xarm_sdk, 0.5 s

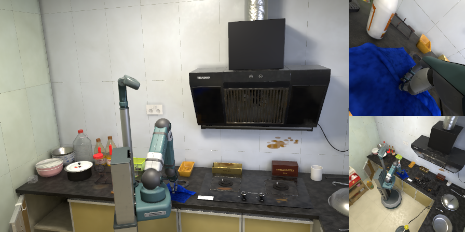R 230 442 17, 0 0 -100, 39 92 0, 0, tips 16 36 125, 22 51 126, 5 50 125. Base. Camera -9 -1489 1041, 13 96 -23, 99 -15 -5
arm.set_servo_cartesian([230.0, 442.4, 16.9, 179.9, -0.1, 156.9])
arm.set_gripper_position(0)
arm.move_thumb(15.8, 35.5, 125.1)
arm.move_index(21.7, 50.6, 125.7)
arm.move_middle(4.6, 50.1, 125.0)
base.move(0.0, 0.0, 0.0)

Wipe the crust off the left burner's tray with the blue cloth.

arm.set_servo_cartesian([229.4, 441.9, 38.0, 180.0, -0.1, 156.9])
arm.move_thumb(19.3, 68.3, 110.1)
arm.move_index(18.3, 29.3, 114.9)
arm.move_middle(5.0, 40.9, 119.7)
base.move(0.1, 0.0, 0.0)
